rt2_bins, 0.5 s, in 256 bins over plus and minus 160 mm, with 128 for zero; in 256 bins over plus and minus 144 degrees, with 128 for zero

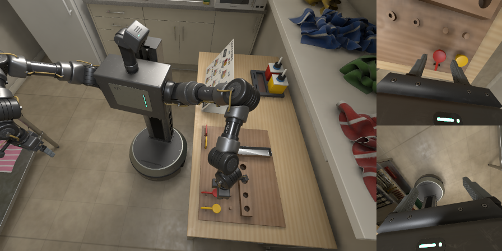R 512 -300 153, 0 0 -100, 0 -100 0, 110. L 455 543 86, 0 0 -100, 98 18 0, 58. Base. Camera 700 440 949, -53 -12 -84, -25 97 2

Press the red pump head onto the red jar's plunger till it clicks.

0 128 128 128 128 128 128 0 130 125 117 128 128 128 120 128 128 128
